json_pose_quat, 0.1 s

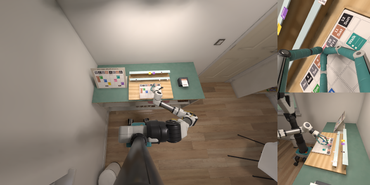R 578 -215 81, 74 1 -67, -67 0 -74, 1, tips 0 -9 200, 5 3 198, -5 3 198. Base. Camera 32 -10 1195, 38 -1 -93, -2 -100 0
{"arm": {"position": [0.578, -0.215, 0.081], "rotation": [0.289, -0.650, 0.644, -0.284], "gripper": 0.001, "thumb": [0.000, -0.009, 0.200], "index": [0.005, 0.003, 0.198], "middle": [-0.005, 0.003, 0.198]}, "base": [0.000, 0.000, 0.000]}

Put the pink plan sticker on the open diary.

{"arm": {"position": [0.548, -0.223, 0.075], "rotation": [0.210, -0.679, 0.671, -0.211], "gripper": 0.000, "thumb": [0.000, -0.009, 0.199], "index": [0.002, 0.002, 0.197], "middle": [-0.003, 0.001, 0.197]}}
